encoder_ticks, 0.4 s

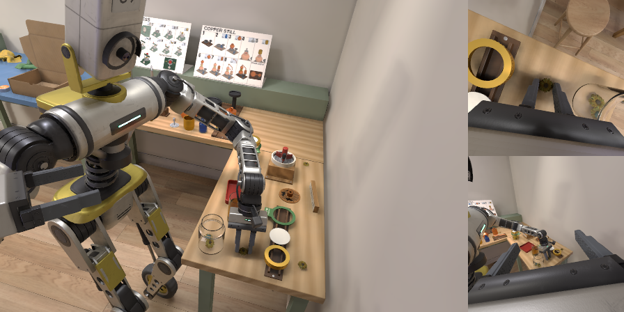R joints -6 43 61 138 -47 79 -33, 258 -247 415, 44 89 -7, 88 -42 23, 110. L joints 50 35 -69 100 -119 71 -8, 441 72 18, 13 -32 -94, -92 -39 0, 28. Torso joints 424. Base. Camera 616 -461 735, -34 75 -57, 88 46 9
1985,2533,2742,3622,1511,2948,1670,110,2617,2442,1259,3184,692,2860,1952,28,424,0,0,2048

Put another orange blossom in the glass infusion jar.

1985,2533,2742,3622,1511,2948,1670,110,2626,2446,1267,3204,693,2879,1982,26,424,0,0,2048
